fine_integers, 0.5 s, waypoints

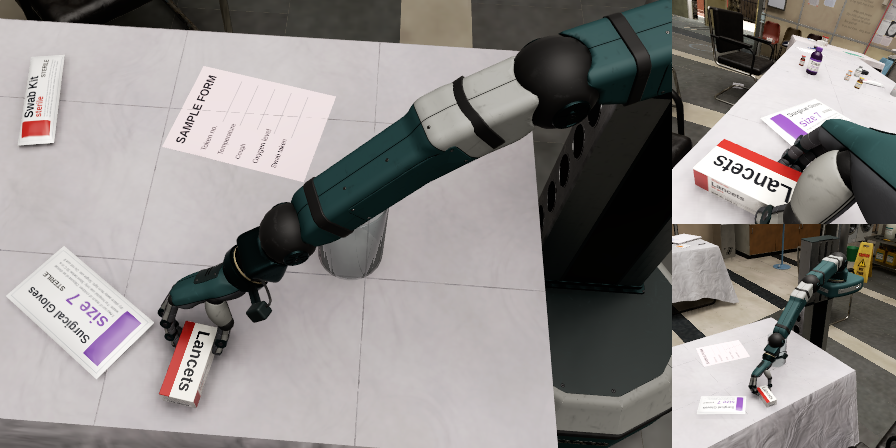R 358 -733 23, 43 -8 -90, -18 -98 0, 42, tips 15 18 124, 21 75 125, 4 76 125. Camera 721 -520 986, -51 -3 -86, -7 100 1
35791,-73274,2323,30125,-2772,6937,4245,1521,1796,12428,2055,7490,12533,370,7591,12499

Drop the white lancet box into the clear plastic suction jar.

34697,-72045,9715,30002,-737,5500,2748,1842,5604,11129,1999,4822,11743,412,6146,12108
